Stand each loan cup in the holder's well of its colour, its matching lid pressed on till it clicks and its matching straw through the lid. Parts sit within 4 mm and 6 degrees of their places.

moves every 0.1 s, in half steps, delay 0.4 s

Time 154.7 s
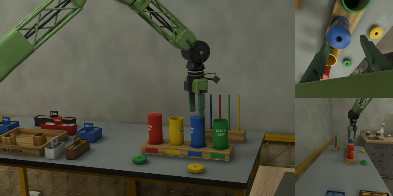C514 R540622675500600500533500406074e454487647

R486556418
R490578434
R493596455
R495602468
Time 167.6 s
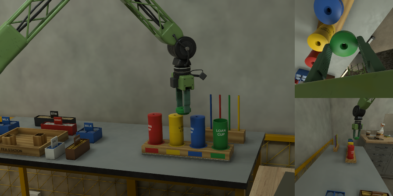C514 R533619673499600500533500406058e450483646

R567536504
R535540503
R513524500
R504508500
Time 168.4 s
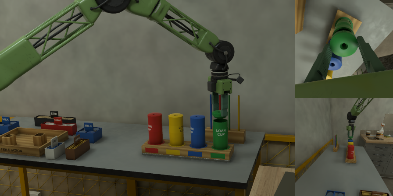C514 R563626675500600500533500406058e466505647

R501516503
R499518502
R500518500
R500518500
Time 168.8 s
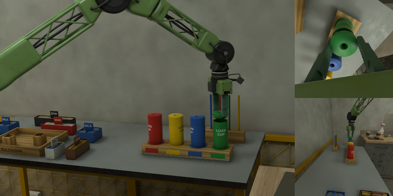C514 R563626676500600500533500406058e467505648

R500516500
R500516500
R500520500
R500526500
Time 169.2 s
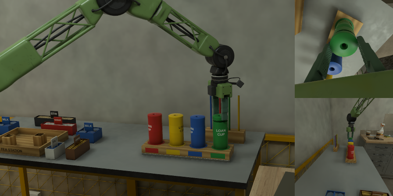C514 R563630676500600500533500406058e468507648

hold
hold
R500516500
R500506500
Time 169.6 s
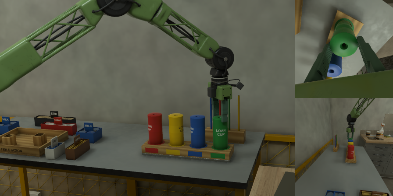C514 R563631676501600500533500406058e468508648

R500504500
hold
hold
R500500500
hold
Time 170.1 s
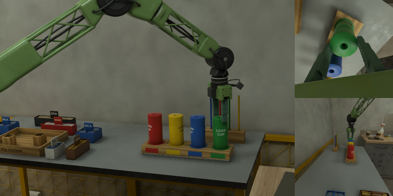C514 R563631676500600500533500406058e468507648

hold
hold
R500500500500500500513
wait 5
R500478500
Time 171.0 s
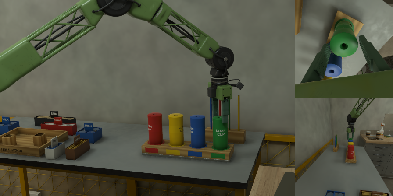C514 R563631676500600500533500406071e468507648

R502456507
R513440535500506500500
R526442567500514500460
R535450590500520500460
R536458597500524500460
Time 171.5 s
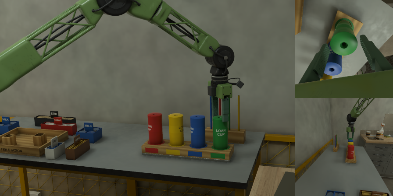C514 R563626676500600500533500406071e467505648

R540466600502526501464
R539474602502526501500
R540486600500526500500
R536502597500522500500
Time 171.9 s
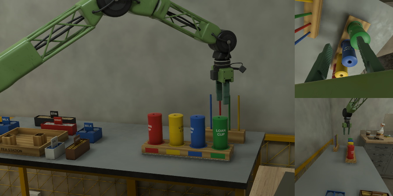C514 R569615693500600500520500402043e467511657

R527524570500514500500
R515536540
R507528515
hold
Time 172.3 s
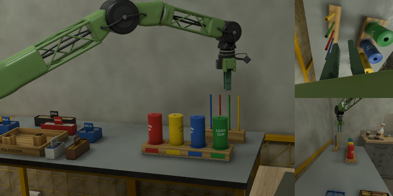C514 R577611714500600500502500400021e472530669

hold
R500514500
R499530502
R497540501
